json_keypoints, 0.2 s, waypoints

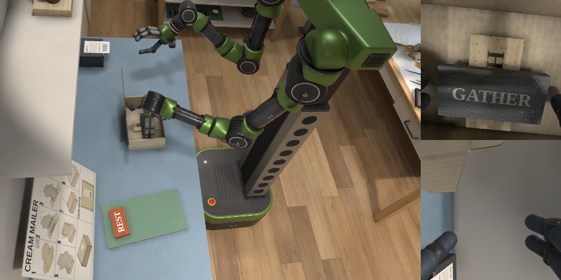R 547 -245 271, 93 32 -21, 20 6 98, 69, tips 0 -44 146, 12 43 147, -12 43 147. L 527 -17 35, 7 3 -100, 6 -100 -2, 124, tips 0 71 145, 12 -69 147, -12 -70 147. Base. Camera 587 846 1313, -21 -50 -84, -98 14 17
{"right": {"points": [436.0, -282.4, 295.9, 538.1, -247.3, 227.0, 556.0, -241.7, 314.2], "thumb": [0.0, -43.6, 145.7], "index": [11.5, 42.7, 146.8], "middle": [-11.5, 42.8, 146.7]}, "left": {"points": [519.0, -19.6, 154.7, 531.4, -88.2, 33.5, 523.2, 55.2, 36.6], "thumb": [0.0, 71.3, 145.2], "index": [11.5, -69.5, 146.7], "middle": [-11.5, -69.5, 146.9]}, "base": [0.0, 0.0, 0.000]}

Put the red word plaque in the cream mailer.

{"right": {"points": [436.1, -282.5, 295.7, 538.1, -247.5, 226.6, 556.1, -241.7, 314.5], "thumb": [0.0, -43.8, 145.7], "index": [11.5, 42.5, 146.8], "middle": [-11.5, 42.4, 146.7]}, "left": {"points": [519.1, -19.6, 154.7, 531.5, -89.5, 33.5, 523.2, 56.3, 36.6], "thumb": [0.0, 73.1, 145.2], "index": [11.5, -71.9, 146.8], "middle": [-11.5, -72.3, 147.0]}}
